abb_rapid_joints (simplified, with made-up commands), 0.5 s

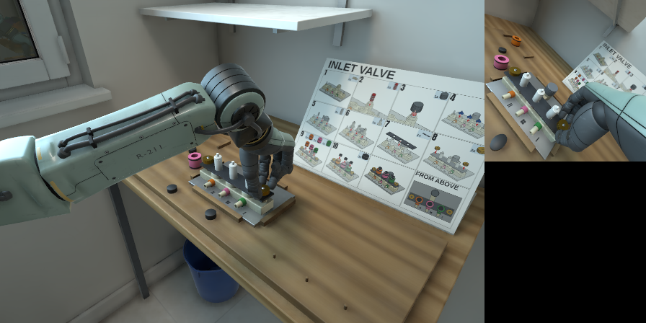R joints 72 3 101 21 -72 -36, 315 -439 89, 1 -2 -100, 80 -60 2, 23, tips 19 35 149, 31 77 150, 8 78 150, -13 48 79. Torso joints 784. Base. Camera -176 -351 448, 85 -8 -52, -11 -99 -2
MoveAbsJ [71.9,2.5,100.9,21.4,-71.8,-35.9], v10, fine, tool0;
g_MoveTo 23.4;
Set_thumb [19.2,34.9,148.6];
Set_index [30.8,77.0,150.2];
Set_middle [8.2,77.6,149.6];
Set_ring [-13.2,48.1,78.9];
Set_torso [784.2];
Set_base [0.0,0.0,0.0];

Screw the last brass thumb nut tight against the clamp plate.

MoveAbsJ [75.7,7.6,94.7,31.9,-81.1,-56.4], v100, fine, tool0;
g_MoveTo 2.4;
Set_thumb [19.8,45.4,146.1];
Set_index [30.2,69.8,148.6];
Set_middle [8.2,71.4,148.3];
Set_ring [-13.2,48.4,76.3];
Set_base [-0.1,0.0,0.0];
